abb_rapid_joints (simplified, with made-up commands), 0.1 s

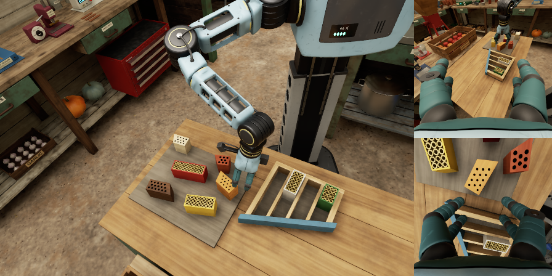R joints 74 71 -96 112 -108 80 61, 402 -339 125, -4 -15 -99, -96 27 0, 62, tips 19 -39 131, 19 39 131, -19 39 131, -19 -39 131. L joints 34 37 -16 92 107 -82 24, 516 132 340, 8 -93 -36, -99 -4 -12, 112, tips 19 66 131, 19 -66 131, -19 -66 131, -19 66 131. Torso joints 770. Base. Camera 830 -352 824, -64 -11 -76, -3 99 -13
T_ROB_R: MoveAbsJ [73.7,70.7,-96.2,112.1,-108.2,79.8,60.7], v10, fine, tool0;
T_ROB_R: g_MoveTo 61.7;
T_ROB_R: Set_thumb [18.6,-38.9,131.3];
T_ROB_R: Set_index [18.6,39.0,131.1];
T_ROB_R: Set_middle [-18.6,38.8,131.0];
T_ROB_R: Set_ring [-18.6,-38.8,131.2];
T_ROB_L: MoveAbsJ [34.1,37.3,-16.2,92.3,106.9,-81.6,23.7], v10, fine, tool0;
T_ROB_L: g_MoveTo 111.7;
T_ROB_L: Set_thumb [18.6,66.1,131.0];
T_ROB_L: Set_index [18.6,-66.2,131.0];
T_ROB_L: Set_middle [-18.6,-66.2,131.0];
T_ROB_L: Set_ring [-18.6,66.2,131.0];
Set_torso [770.4];
Set_base [0.0,0.0,0.0];

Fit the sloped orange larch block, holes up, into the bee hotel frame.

T_ROB_R: MoveAbsJ [71.7,77.7,-94.2,109.9,-103.4,74.0,69.4], v300, fine, tool0;
T_ROB_R: g_MoveTo 61.9;
T_ROB_R: Set_thumb [18.6,-38.6,131.3];
T_ROB_R: Set_index [18.6,38.8,131.1];
T_ROB_R: Set_middle [-18.6,38.6,131.0];
T_ROB_R: Set_ring [-18.6,-38.7,131.2];
